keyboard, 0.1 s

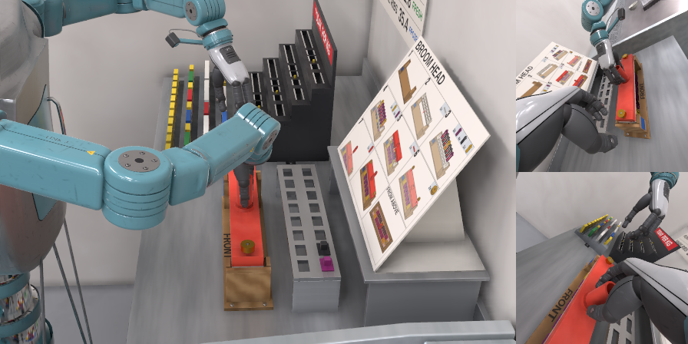R -14 763 1171, 0 100 -1, 0 1 100, 34, tips 16 22 125, 23 71 125, 6 71 125. L -46 686 1371, 0 100 0, -66 0 75, 40, tips 15 -19 124, 24 -74 125, 6 -74 125. Base. Camera 899, 1 52 85, 100 -2 0

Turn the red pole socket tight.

R> a1 q10 x1
